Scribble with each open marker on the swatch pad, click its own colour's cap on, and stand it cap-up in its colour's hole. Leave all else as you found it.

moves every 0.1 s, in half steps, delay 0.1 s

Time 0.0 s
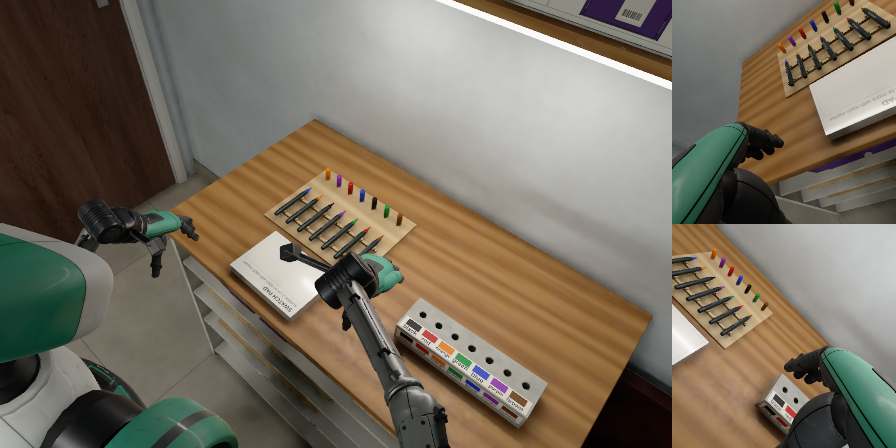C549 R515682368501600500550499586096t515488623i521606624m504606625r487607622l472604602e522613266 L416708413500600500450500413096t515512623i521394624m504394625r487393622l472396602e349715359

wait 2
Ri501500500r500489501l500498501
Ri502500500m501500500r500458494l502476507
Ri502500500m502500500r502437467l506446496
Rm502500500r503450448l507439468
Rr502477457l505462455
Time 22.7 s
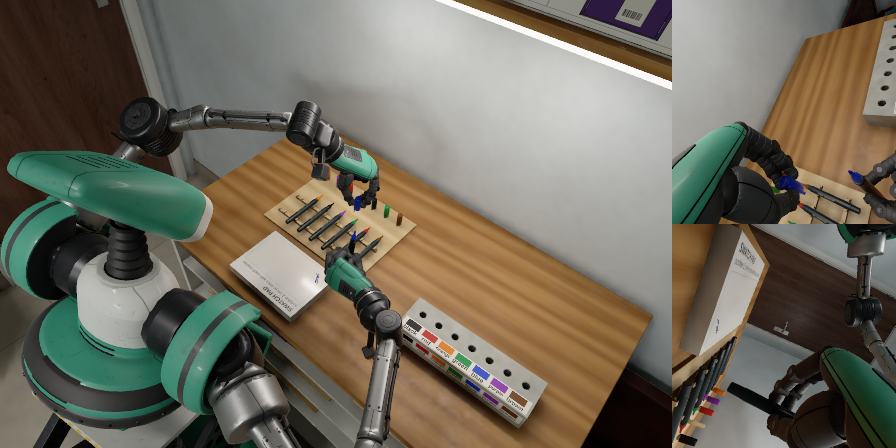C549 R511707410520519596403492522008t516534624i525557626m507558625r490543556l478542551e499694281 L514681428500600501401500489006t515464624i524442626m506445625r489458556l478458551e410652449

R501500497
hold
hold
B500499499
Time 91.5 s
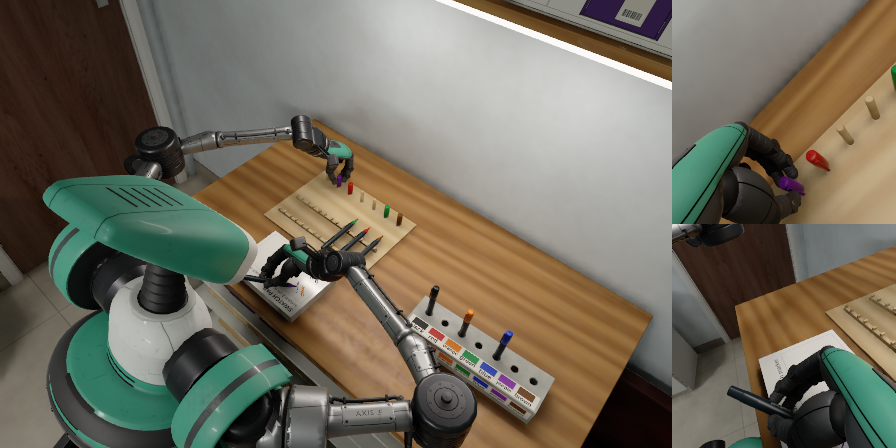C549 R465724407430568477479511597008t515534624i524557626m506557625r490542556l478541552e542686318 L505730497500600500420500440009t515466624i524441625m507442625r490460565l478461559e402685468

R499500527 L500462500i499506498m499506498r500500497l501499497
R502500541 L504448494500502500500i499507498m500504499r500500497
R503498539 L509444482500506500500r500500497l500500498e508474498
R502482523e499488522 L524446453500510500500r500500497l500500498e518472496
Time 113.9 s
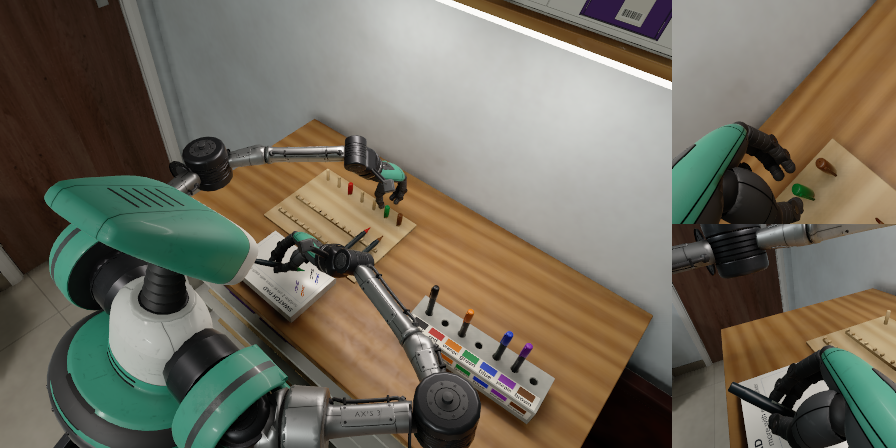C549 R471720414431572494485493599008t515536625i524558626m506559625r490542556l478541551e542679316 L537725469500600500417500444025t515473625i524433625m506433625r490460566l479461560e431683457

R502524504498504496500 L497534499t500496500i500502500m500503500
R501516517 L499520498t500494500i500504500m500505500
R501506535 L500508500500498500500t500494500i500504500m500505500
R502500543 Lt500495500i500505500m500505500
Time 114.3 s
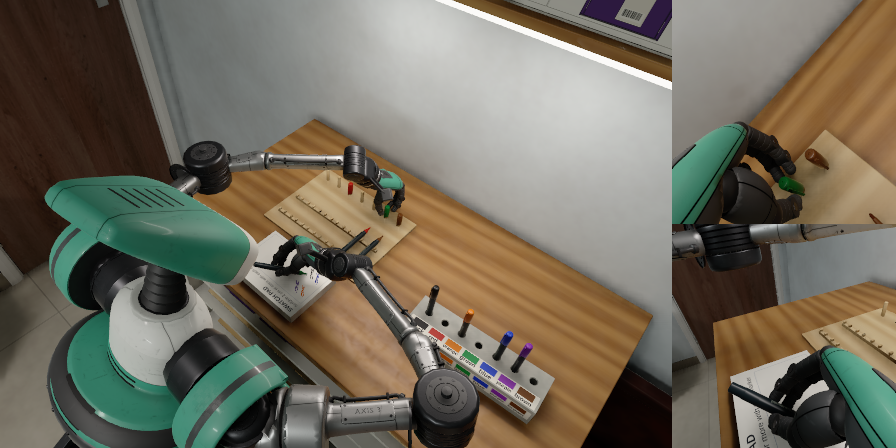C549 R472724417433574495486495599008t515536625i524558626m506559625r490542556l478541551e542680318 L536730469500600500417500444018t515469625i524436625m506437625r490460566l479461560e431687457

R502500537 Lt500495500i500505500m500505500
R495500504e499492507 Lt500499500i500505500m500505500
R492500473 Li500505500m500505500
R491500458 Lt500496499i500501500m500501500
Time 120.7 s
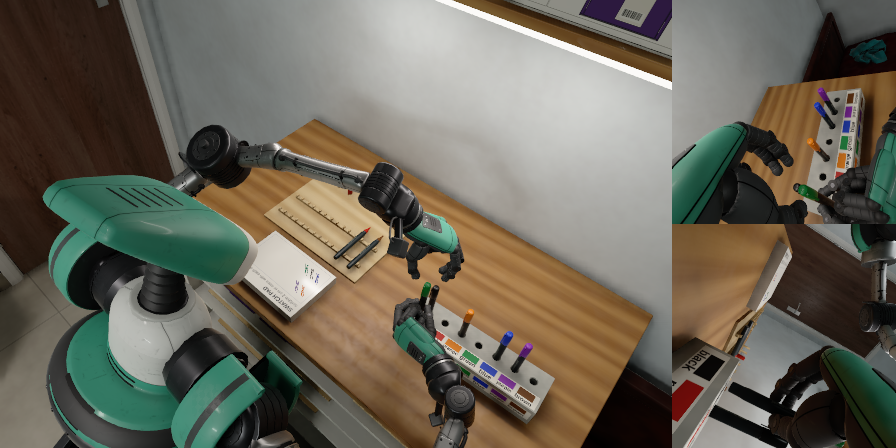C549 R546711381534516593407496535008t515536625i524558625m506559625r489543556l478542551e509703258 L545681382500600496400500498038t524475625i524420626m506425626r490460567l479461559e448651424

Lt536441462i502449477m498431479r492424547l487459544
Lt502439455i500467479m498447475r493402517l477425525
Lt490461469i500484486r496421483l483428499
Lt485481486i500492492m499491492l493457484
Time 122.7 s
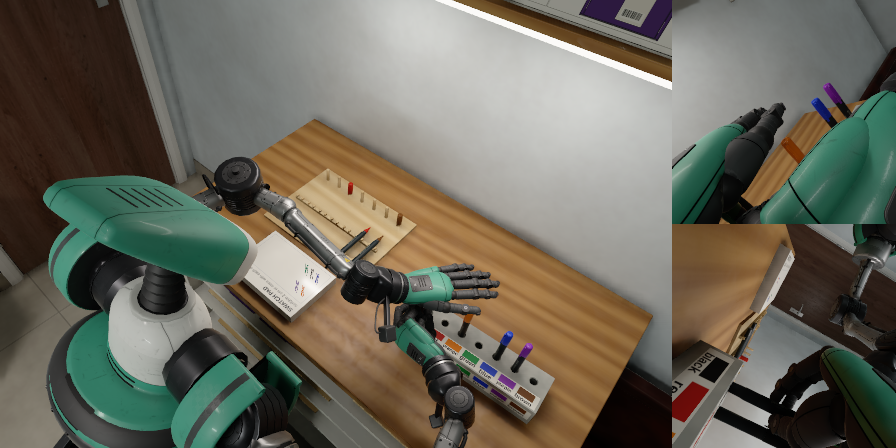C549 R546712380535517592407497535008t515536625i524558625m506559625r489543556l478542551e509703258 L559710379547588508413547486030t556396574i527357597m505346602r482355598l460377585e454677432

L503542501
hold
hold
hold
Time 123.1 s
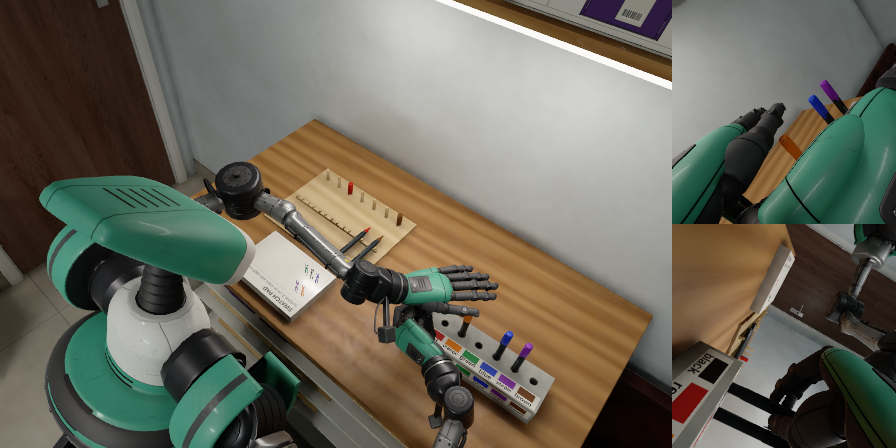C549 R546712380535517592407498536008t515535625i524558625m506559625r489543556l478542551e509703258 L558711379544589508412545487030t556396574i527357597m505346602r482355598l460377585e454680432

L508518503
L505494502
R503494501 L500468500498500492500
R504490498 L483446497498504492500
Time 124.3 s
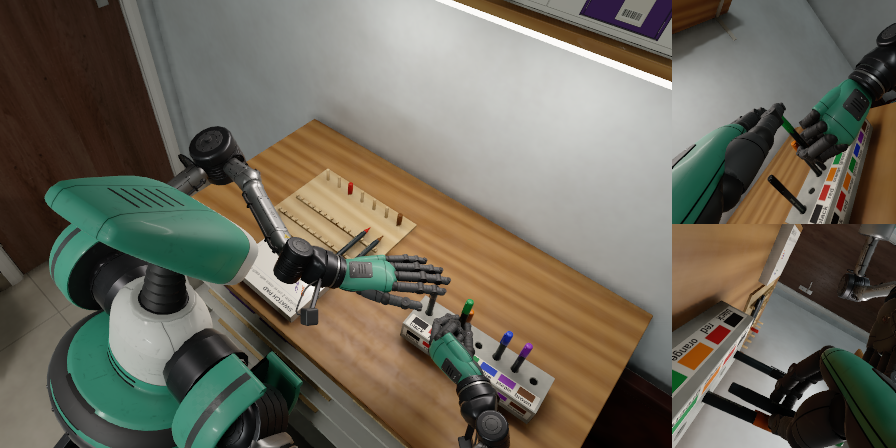C549 R565707368548518586413497549008t515535625i524558625m506559625r489543556l478542551e506705256 L530694373548588501412548499030t556396574i527357597m505346602r482355598l460377585e441668446

R557514500500516500500
R538514515500510500500
R518508514499506498500
R505502506
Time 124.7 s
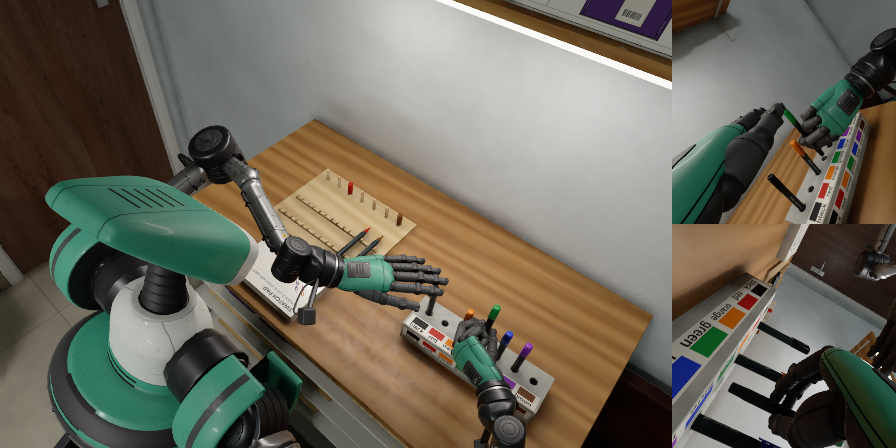C549 R576710368556518581418497557008t515535625i524558625m506559625r489543556l478542551e509703258 L529694373548588501412548499030t556396574i527357597m505346602r482355598l460377585e441668446

hold
hold
R497506499501502502500 L496502524497496504500
R497514499 L491504553497490508500
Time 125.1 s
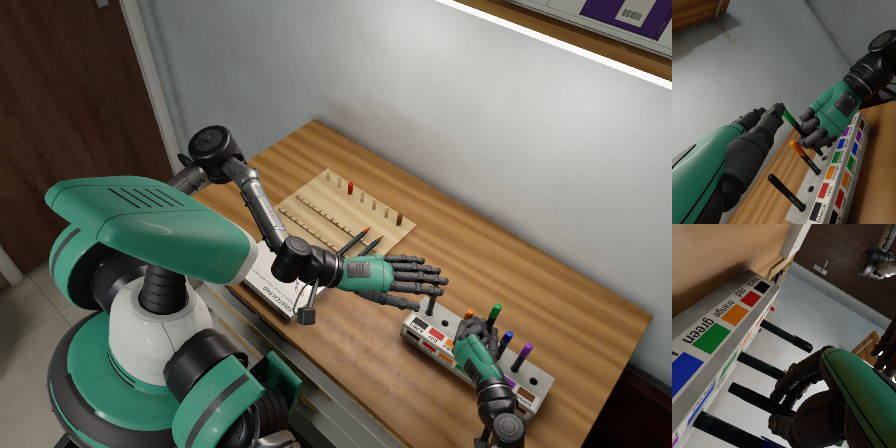C549 R576710368557518580419498558008t515535625i524558625m506559625r489543556l478542551e510702258 L529694373547588501412547499030t556396574i527357597m505346602r482355598l460377585e441668446

R498518501 L484504583495484513500
R498518501 L479504601494480516500e447500542
R498518501 L477504610494480516500e439500544
R498522501 L475504611494480516500e439502540
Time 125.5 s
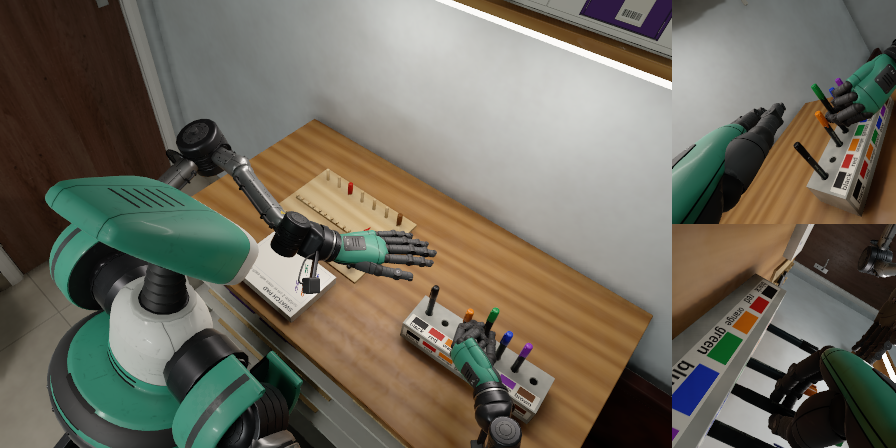C549 R576714368557518580419497559008t515535625i524558625m506559625r489543556l478542551e509703258 L525695391539592502409539487030t556396574i527357597m505346602r482355598l460377585e433669453

R500524500 L475504611494480516500e443506533
R500526500t501513496i499494498m500495498 L473504612495480518500e442508532
R500518500t500504499i500498499m500498499 L472504610496480515500e444506526
Rt500499500i500501500m500501500 L469506609496482515500e443508524
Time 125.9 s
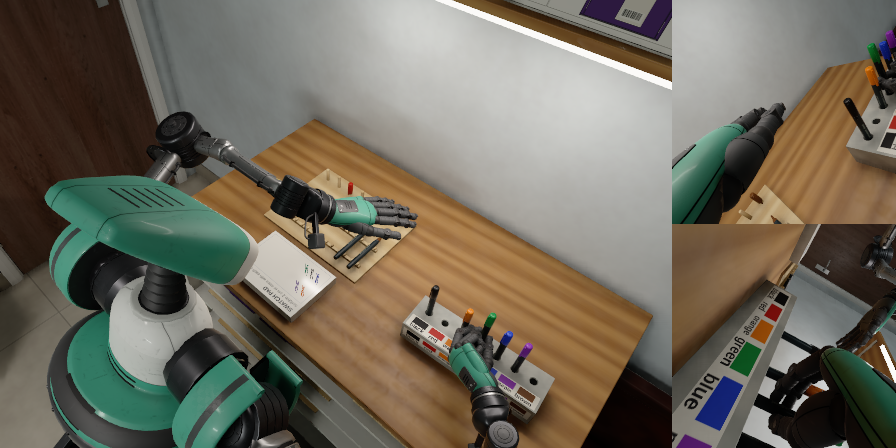C549 R576719368557518580419497559008t514535625i524558625m507559625r489543556l478542551e509704258 L519697414527596503408527472030t556396574i527357597m505346602r482355598l460377585e420670461

Rt500499500i500501500m500501500 L469506609496482515500e445504519
R496498497t500498500i500502500m500502500 L468506610496482515500
R486494484t500498500i500502500m500502500 L467506608498482514500
R471494472498500501500 L467510608498484514500
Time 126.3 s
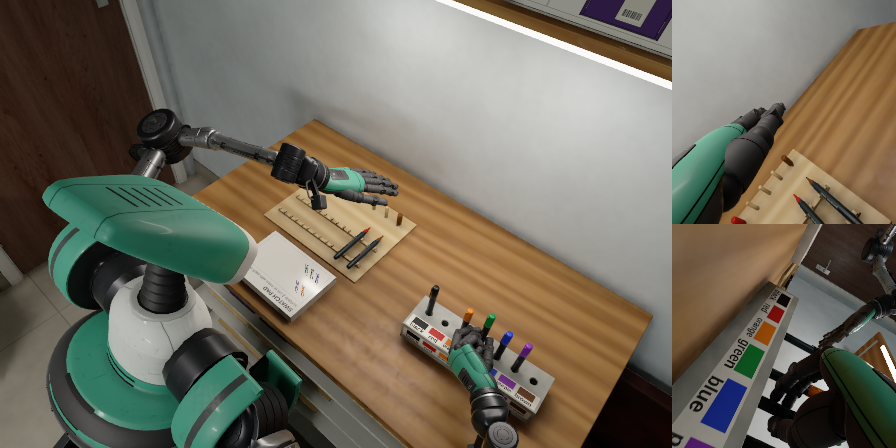C549 R575719368557518580419497559013t514533625i524560625m507561625r489543556l478542551e509704258 L512698437517599502410517460030t556396574i527357597m505346602r482355598l460377585e409671465

R453484471488504508500t501493500i500506500m500506500r500499502l500499501e452508474 L467508608497484512500
R437480483475510514500t501494499m500505500r500498506l501498506 L466506606497484512500e463500506
R426482512464514521500t501496499r500499505l500499504 L466504602497484512500
R421488544455518526500r500499503l501499503 L467502595497486512500
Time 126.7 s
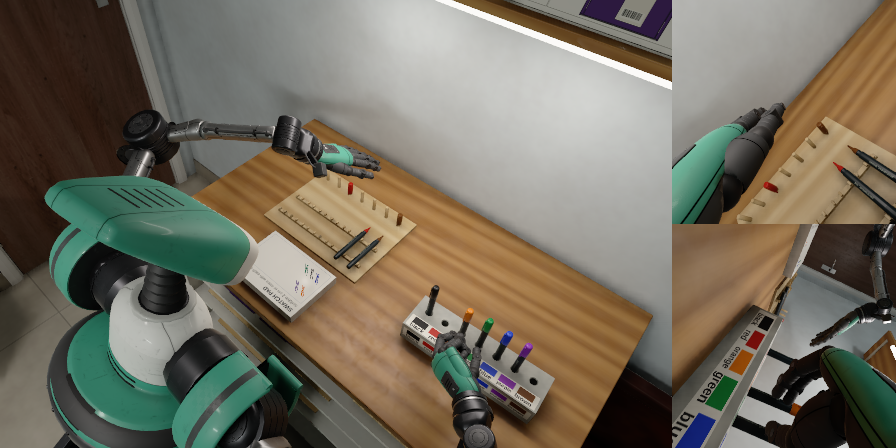C549 R565716363559531574422499563024t515527624i524566625m507566625r490541560l478540554e500704253 L505700459507600501414507449030t556396574i527357597m505346602r482355598l460377585e400673467

R423496567451518527500r501498504l500500502 L475504578499488512500
R425500581454518528500e583418545 L481504559500490509500
R428502591454518530500e609448577 L489502538500494504500
R427502603454516533500r500501502l501499503e630478618 L493500519
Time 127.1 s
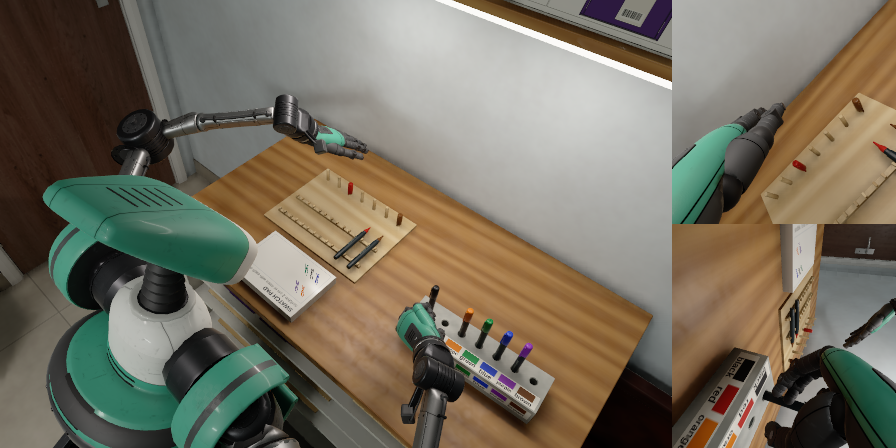C549 R549717377558564551430507571025t515527624i524566625m507567625r491539564l478540557e509688256 L500701474500600500418500443030t556396574i527357597m505346602r482355598l460377585e397673467

R431504612454516533500e632496655
R434502619456514534500l501500502
R434502619460510537500
R435502621464506537500
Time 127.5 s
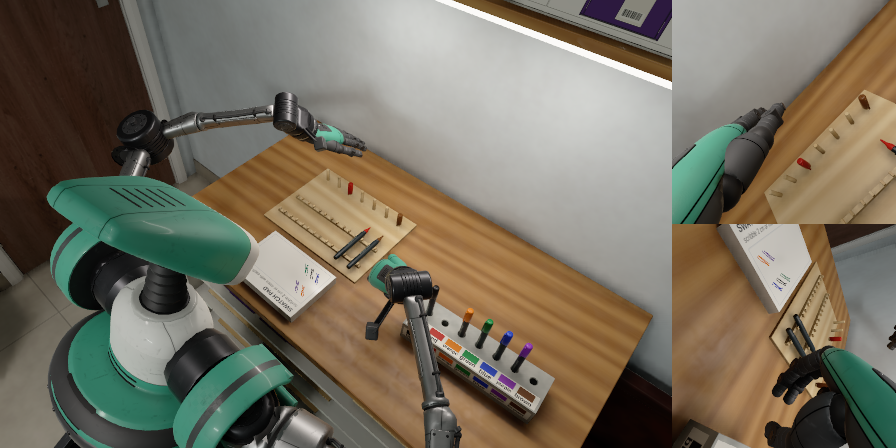C549 R535719399543588520434515574025t515527624i524567625m507567625r490540566l479539559e535685286 L499701476500600500418500442030t556396574i527357597m505346602r482355598l460377585e396674468

R438504622469502537500
R443506624474500539500
R447506622479496541500e484504655
R454510619484494541500e469510642
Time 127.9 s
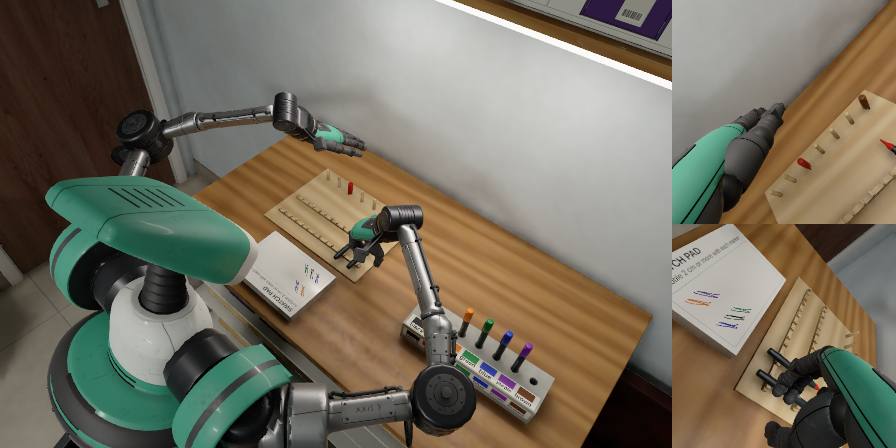C549 R521720423517599498432513572025t515527624i524567625m507567625r490540566l479539559e542684323 L499701476500600500418500442030t556396574i527357597m505346602r482355598l460377585e396674468

R464516603487494539500e462520622
R477526573493496532500e466528587
R488528541497496521500e477524550
R496516515498498510500
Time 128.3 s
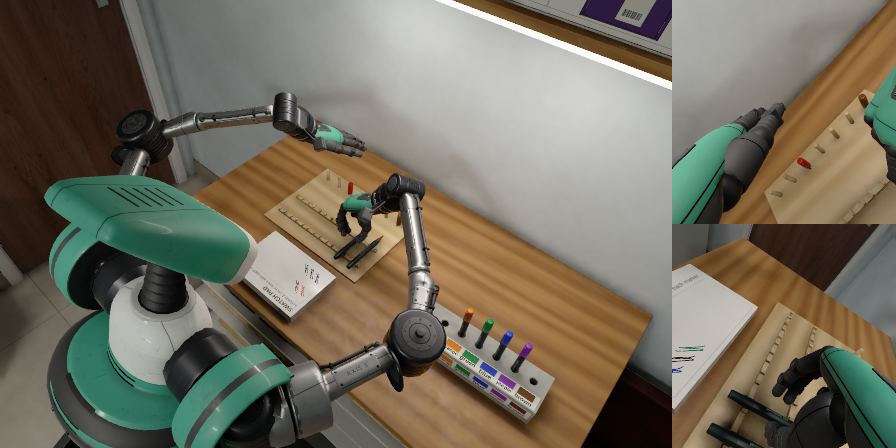C549 R514724442491599489427501568025t515527624i524567625m507567625r490540566l479539559e535688349 L499701476500600500418500442030t556396574i527357597m505346602r482355598l460377585e396674468

hold
hold
hold
Lt501500500
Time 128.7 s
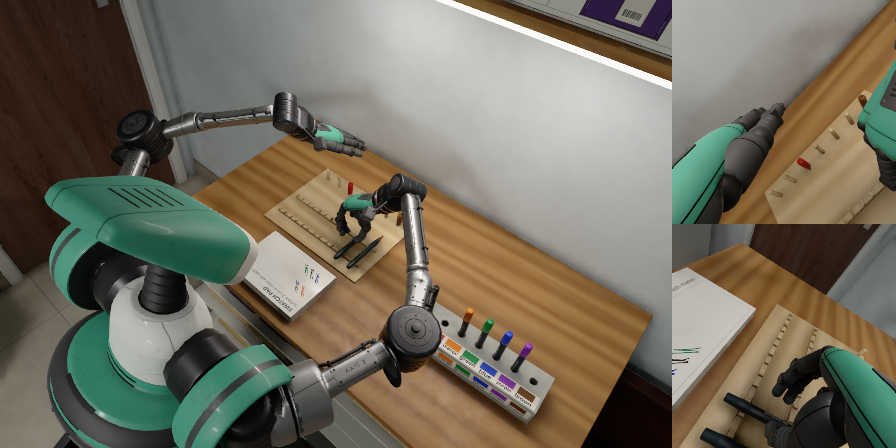C549 R513726443489599488427500568025t515527624i524567625m507567625r490540566l479539559e533689352 L499701476500600500418500442030t556396574i527357597m505346602r482355598l460377585e396674468

Lt516514508i500507508m500505505r500504504l500501501
Lt522541526i499515515m501518515r502535521l501512510
Lt506570542i498531523m501530520r505584512l509555518
Lt466588542i497530519m501538517r507596471l516579492
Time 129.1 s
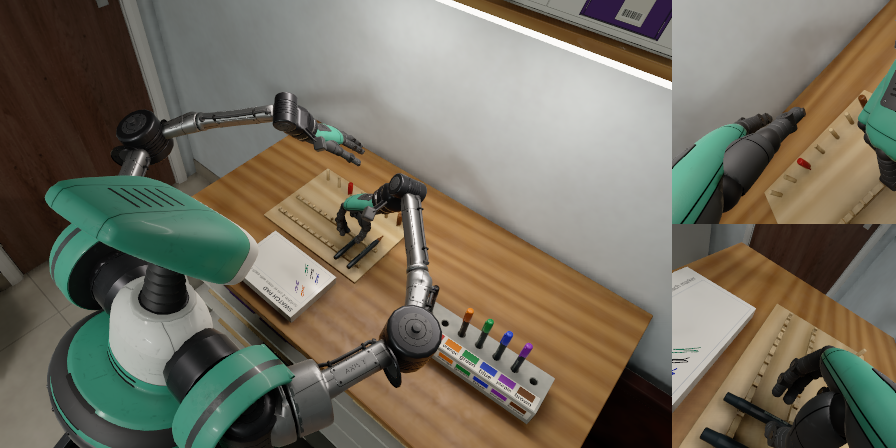C549 R513726443489599488427500568025t515527624i524567625m507567625r490540566l479539559e534689352 L499701476500600500418500442043t575421590i526367608m505358612r483377614l461385592e396674468

Lt444577525m501527509r506564450l515565464
Lt454548507i499509504m501517503l514527460
Lt477523497l506504479
Lt491509498r500500494l502500494
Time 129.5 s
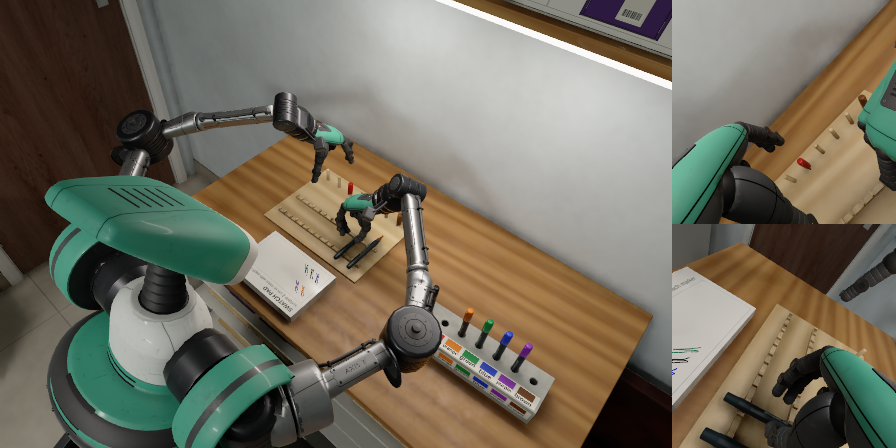C549 R513726443489599488427500568025t515527624i524567625m507567625r490540566l479539559e534689352 L499701476500600500418500442096t524507625i523393624m506392625r490460571l478461564e396674468

Lt493503499l501500497
Ll500500498
Lt497500500l500500499
hold
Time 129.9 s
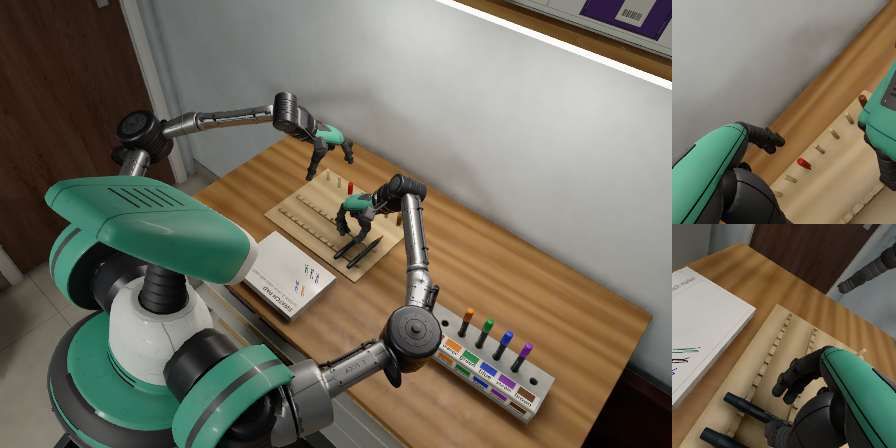C549 R513726443489599488427500568025t515527624i524567625m507567625r490540566l479539559e534689352 L499701476500600500418500442096t515512623i523394624m506394625r490460566l479461560e396674468

R500504500 L504504503t500496501i500508501m500504500
R500518500 L512518512t500490501i500514501m500510500
R500532500 L524538524t500489501i500514501m500512500
R502538499 L537558536t499488500i500512500m500512500
R502532499t500503500i500496500m500496500 L544570541t499488500i500512500m500512500
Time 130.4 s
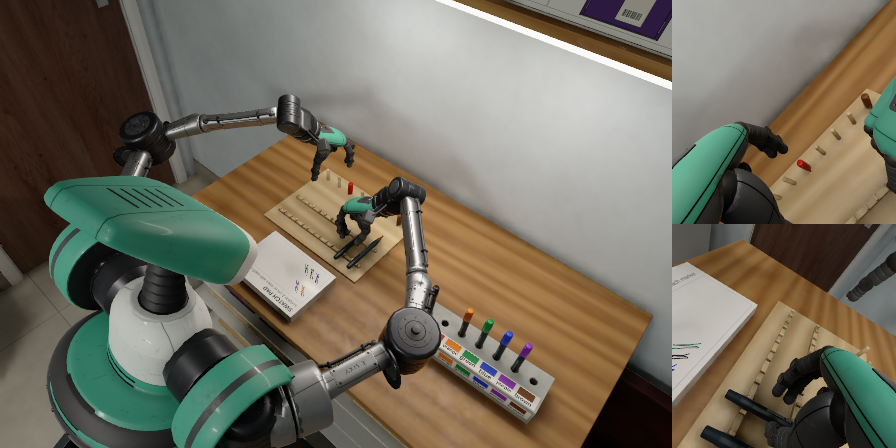C549 R513729443489599489427500568025t515527624i524567625m507567625r490540566l479539559e533691352 L502705478500600500418500442083t516503624i523407625m506403625r490460566l479461560e398676468

R500518500t500504500i500495500m500495500 L545572545t500488500i500511500m500512500e536524496
Ri500495500m500495500 L541564540t500487500i500512500m500512500e535518495
Rt500503500i500495500m500495500 L530548530t500489500i500512500m500512500
Rt500503500i500495500m500495500 L520532519t500490500i500512500m500512500
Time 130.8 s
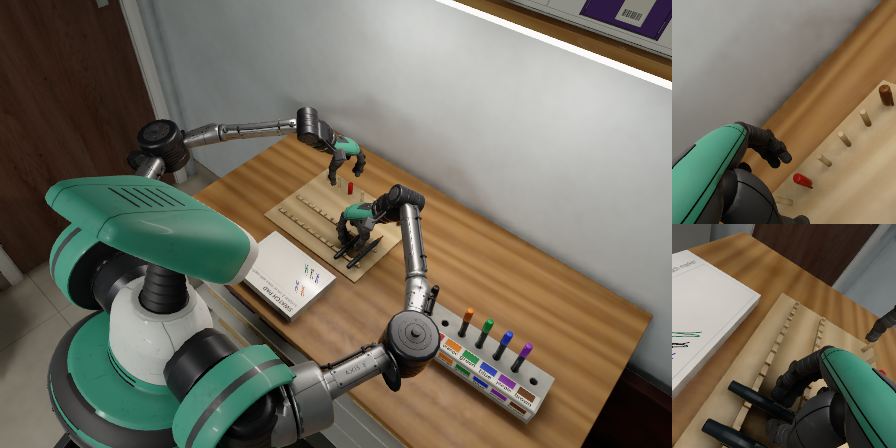C549 R514734443489599488427500568017t515530624i524562625m507562625r490540566l479539559e533693351 L511719487499600499418499442054t515489624i523422626m506418625r490460566l479461560e406680467

Rt500503500i500495500m500495500 Lt500491500i500505500m500511500
Rt500503500i499495500m500495500 Lt500491500i500504500m500505500
Rt499500500i499498499m500499499 Lt500497500m500504500
R501492497t500507498i499496498m499497498r500500499l500500499 Lt500497500
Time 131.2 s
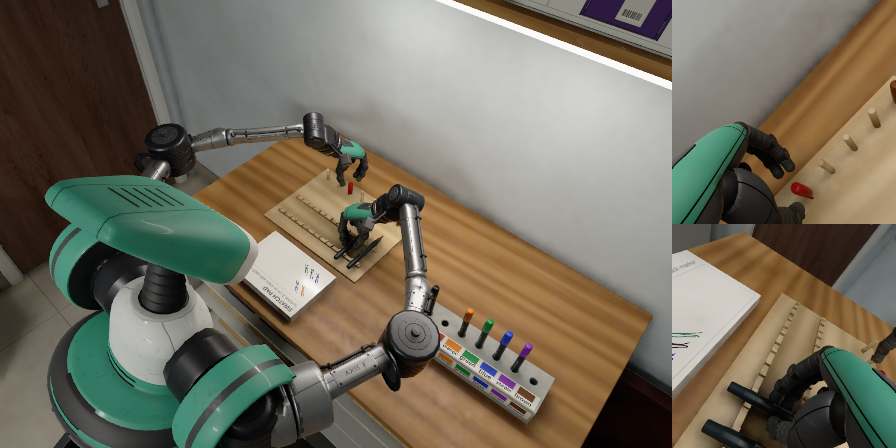C549 R513734443489599488427500568011t515532624i524558626m507558626r490540566l479539559e533693351 L513724490500600500418500442030t515477624i523432626m506431625r490460566l479461560e409682467

R501474497500502500500t501513496i499494498m499494497r500500497l500500497 L500500500t500497499i500503499m500503499r500500499l500500499
R488460493500508504500t502515495i499493498m499493497 Lt500499500i501500500m500501500l499500500
R456460476495522513500r500500497l501500497e518488463 Lt500499500i500499500l500501500
R424466460490534522500t502515496i498492497m500492497r500500497l501501498e526496442 Ll500500501
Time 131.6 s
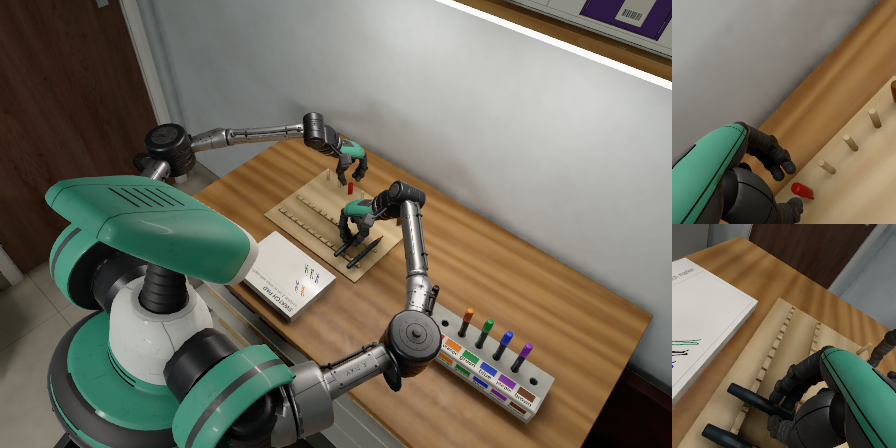C549 R513729442488599489428499570009t515533624i524557626m506557625r491540563l479539557e534691350 L513724490500600500418500442024t515473624i524435625m506434625r490460566l479461559e409682467

R405474447488542530500l501501498e527502430 Lr500500501l501500500
R394480444487542535500r499500497l500500498e523506427
R391478443487542537500e519504432
R394474444484542541500t501515495r500501497l500500498e514502436
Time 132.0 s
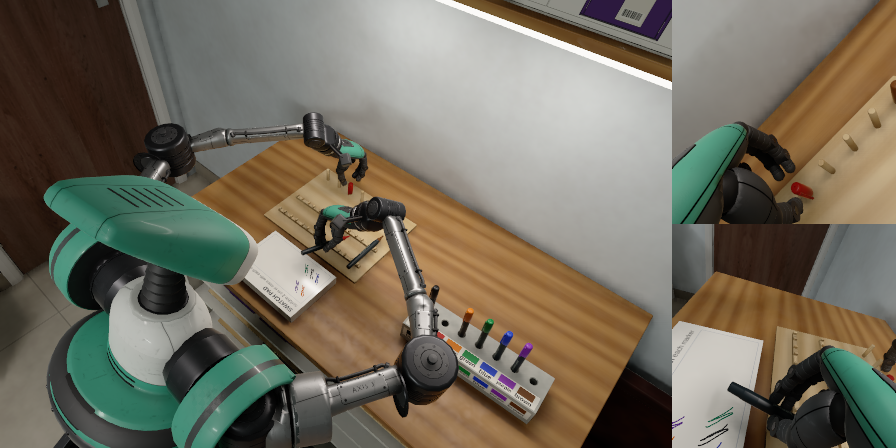C549 R494724433466593488450493587008t515534624i524557626m507557625r490540560l479540554e539691337 L513724490500600500418500442025t515473624i523433625m506434625r490460566l479461560e409682467

R402474446482540542500e510500442
R419478454485536538500e508498450
R443490467488528532500r499501498l500501499
R467498480492518521500
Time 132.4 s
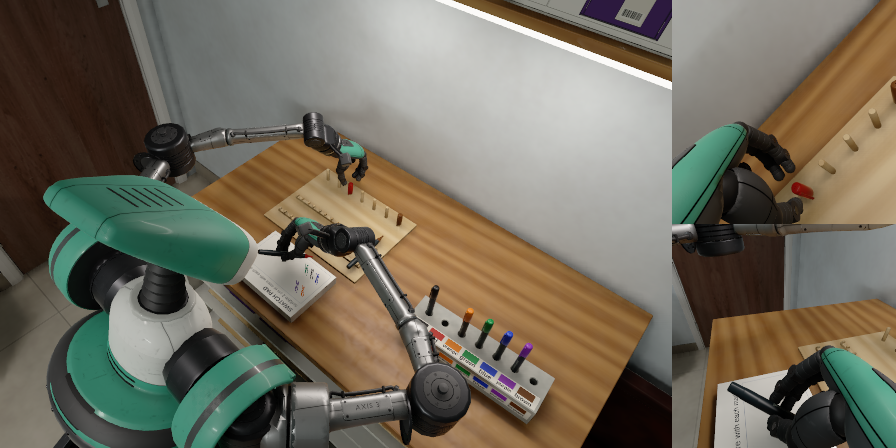C549 R473718422439579492479493598008t515534624i524557626m507557626r491541558l479540552e542691325 L513723490500600500418500442025t515473624i523433625m506434625r490460566l479461560e409682467

R485500492496508511500
Rr500502499l500501499
R500500500
R500500500500500500500
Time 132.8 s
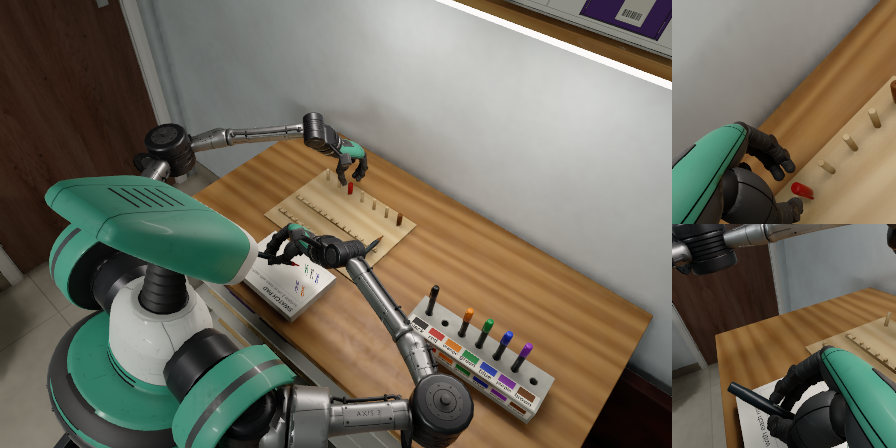C549 R468718419431572495488495599008t515534624i524557626m507557626r490543556l478542551e542692322 L513724490500600500418500442025t515473624i523433625m506434625r490460566l479461560e409682467

R500500500
hold
R500504500 L500504500
R499514498499500498500 L500516500500498500500
R501524497501500497500 L500528500
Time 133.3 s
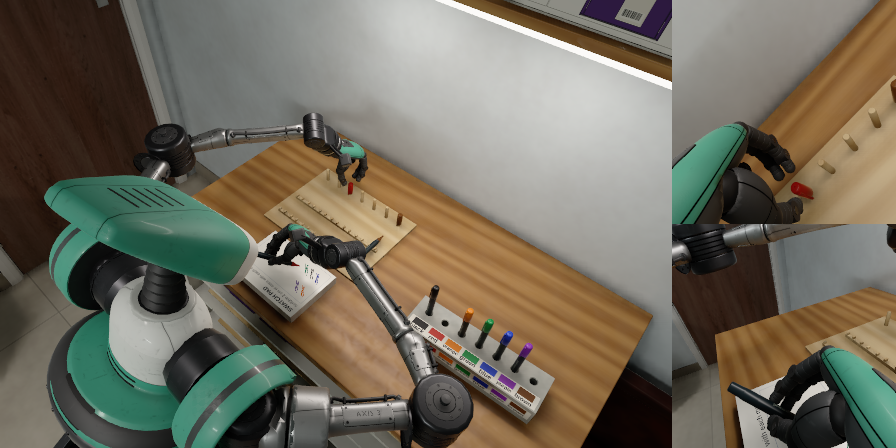C549 R468719419431572495488495599008t515534624i524557626m507557626r490543556l478542551e542692322 L513724490500600500418500442025t515473624i523433625m506434625r490460566l479461560e409682467

R501528497500500496500 L500532500
R500524504 L498526501t500496500i500504500m500505500
R500512524 L498514501t500495500i500505500
R503502539 Lt500495500i500505500m500505500
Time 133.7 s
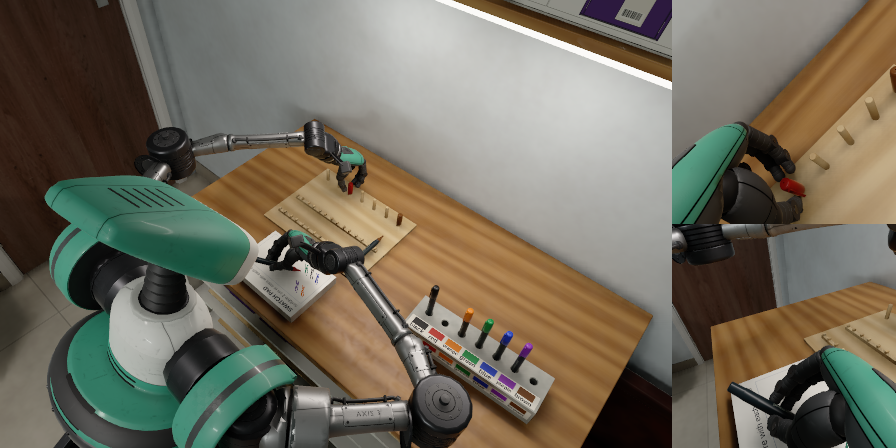C549 R468724420433574495488495599008t515534624i524557626m507557625r490543556l478542551e542693322 L513730490500600500419500441021t515471624i523435625m506436626r490460566l479461560e409685467

R504500542 Lt500496500i500505500m500505500
R502500528 L499500498t500496500i500505500m500505500
R496500495e501492497 Lt500496500i500505500m500506500
R491500467 Lt500501500i500501500m500506500
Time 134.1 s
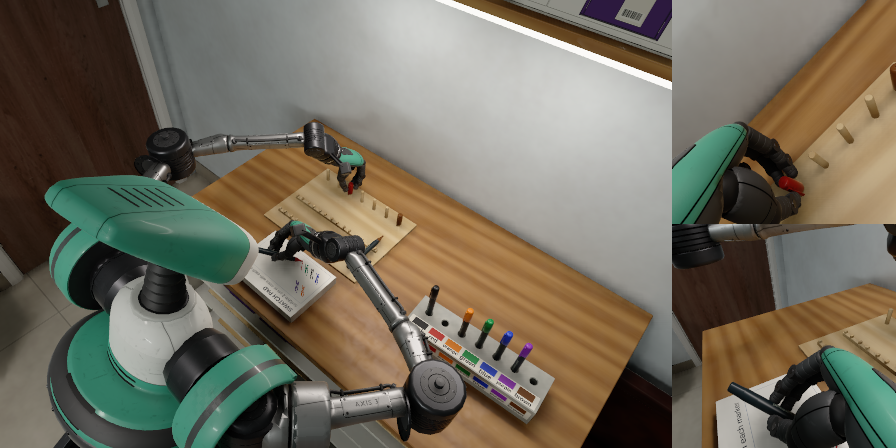C549 R469724427433574495488496599008t515534624i524557626m507557625r490543556l478542551e541694329 L513730490500600500419500441011t515467625i524440626m506442626r490460566l479461560e408685467

R489500457 Lt500496499i500502499m500501499r500500499
R491502471 Lt501491497i499504498m500502498r500500498l500500498
R498502505 Lt501492498i499503499m500501498r500500497
R502500532500500500500 L500492500t501492498i499504499m500503499r500500497l501500497
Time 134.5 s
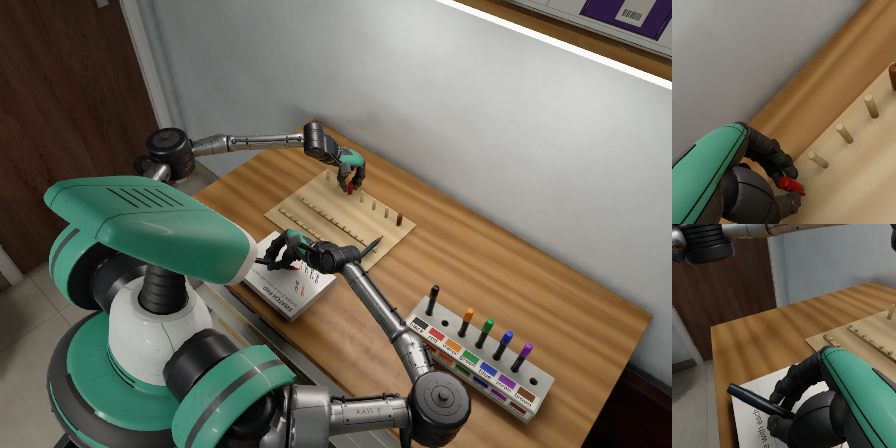C549 R467724420433574495488495599008t515534624i524557626m507557625r490543556l478542551e542693323 L513730490500600500419500441009t515466624i524441625m507443625r490460565l479461559e408685467

R502500543 L501476502m500503499r500500497
R502494537 L500460500t500493498i499506498r500500497l501499497
R502476519503500496500 L499454498r500500497
R510462507507504488500 L499462498r500500497l500500498
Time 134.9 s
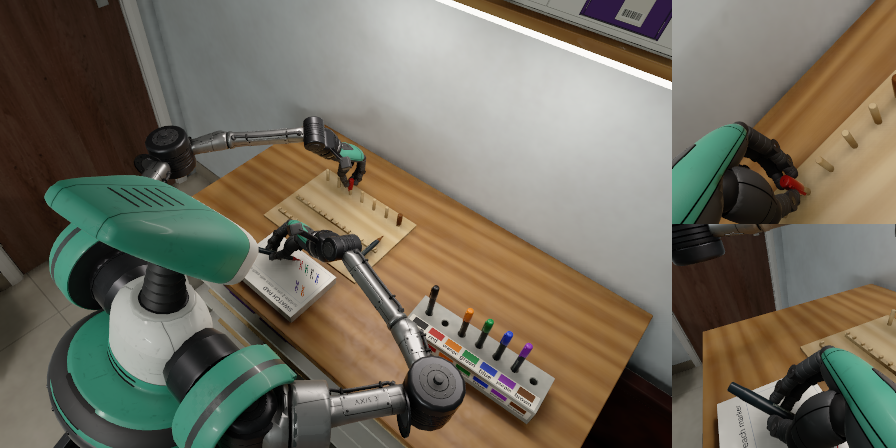C549 R467724428433574495488495599008t515534624i524557626m507556625r490543556l478542551e541694330 L513725490500600500419500442007t515465624i524441626m507445625r490460561l479460555e409684467

R527464505515508471500e504448489 L500478500r500500497l500500498
R548476508522512457500 L504488494
R564488510526516448500 L510482478501504502500
R573498505527516445500 L520472453503506501500r499499499l500499499e517480494
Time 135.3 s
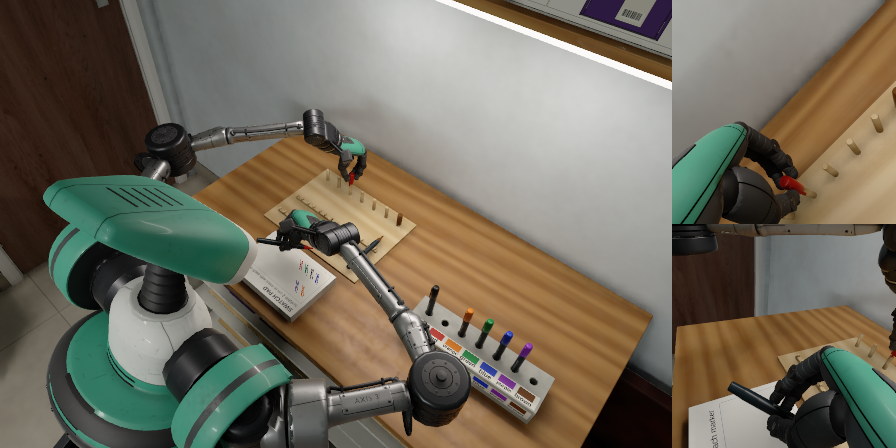C549 R475718430452587509492486599008t515534624i524557626m507556626r490543556l478542551e541685328 L514721489500600500419500442007t515465624i523441625m507445625r491460558l479460553e409682466

R579500498528514443500 L531464426503508501500
R582500490530508442500 L536462408503510501500
R581496484532502441500 L539464400501510502500r500498499l500499499
R581494475530496442500e499504432 L537466399501510502500e542478480
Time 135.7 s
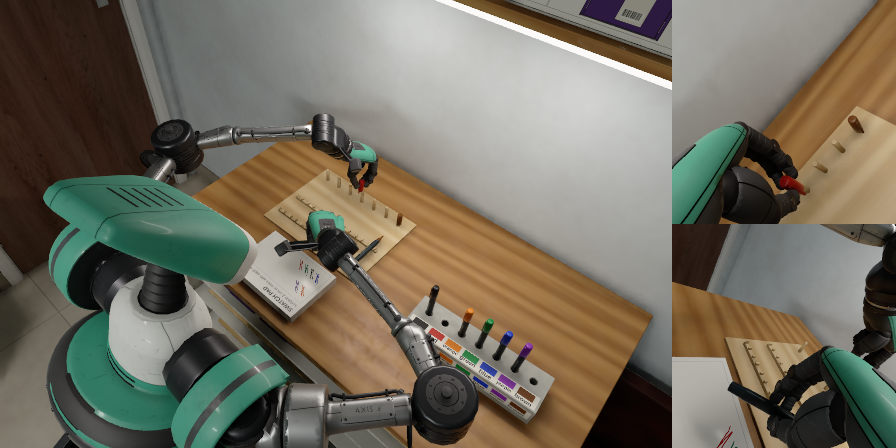C549 R493718431491595531491468594008t515534624i524557626m507556626r490543556l478542551e542680320 L520714473499600502415500447007t515465624i523441625m507445625r490459558l478459552e414678465

R580488467530490442500e495504418 L536466397500510500500e541474479
R577484457528484443500e487506407 L534464398500512500500e542476476
R575480447527478443500 L532466399500512500500e543478473
R569478445525476449500 L528464405500512500500
